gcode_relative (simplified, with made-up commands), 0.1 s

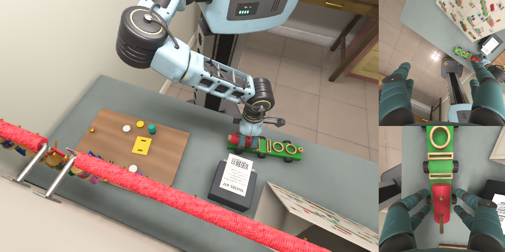R 431 -89 844, 6 11 -99, 91 -40 1, 48, tips 19 -32 131, 19 32 131, -19 32 130, -19 -32 131. L 539 206 1261, 0 0 -100, 0 -100 0, 112, tips 19 66 131, 19 -66 131, -19 -66 131, -19 66 131. Base. Camera 694 -369 1463, -49 14 -86, 23 97 3

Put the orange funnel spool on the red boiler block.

T1 G91 G1 X1.6 Y-7.3 Z20.1 A-1.2 B0.9 C-0.8 S42.2
T1 M100 (thumb) 0.0 4.9 0.0
T1 M100 (index) 0.0 -5.1 1.0
T1 M100 (middle) 0.0 -5.3 0.9
T1 M100 (ring) 0.0 5.4 1.0
